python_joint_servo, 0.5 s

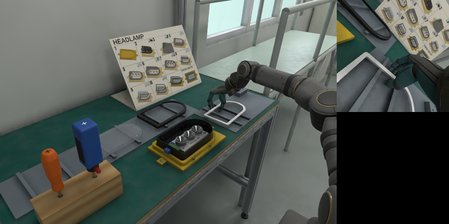R joints 69 71 70 54 -50 51 -22, 568 -346 13, 0 0 -100, 100 -4 0, 23, tips 12 22 104, 20 57 105, 5 57 105. Torso joints 419. Base. Camera 115 421 507, 59 -63 -51, -73 -69 1
arm.servo_j([1.204, 1.243, 1.217, 0.944, -0.870, 0.887, -0.386])
arm.gripper.move(0.023)
arm.move_thumb(0.012, 0.022, 0.104)
arm.move_index(0.020, 0.057, 0.105)
arm.move_middle(0.005, 0.057, 0.105)
torso.move(0.419)
base.move(0.000, 0.000, 0.000)

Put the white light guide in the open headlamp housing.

arm.servo_j([1.258, 1.186, 1.255, 0.974, -0.823, 0.950, -0.404])
arm.move_thumb(0.012, 0.021, 0.104)
